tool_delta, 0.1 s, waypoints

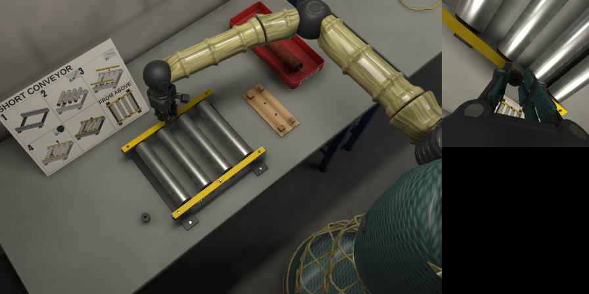R -188 1261 688, -1 100 -1, -45 -1 -89, 25. Base. Camera 1371, -1 91 41, 100 1 0

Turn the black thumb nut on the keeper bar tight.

R500500501500500552475 B500500500
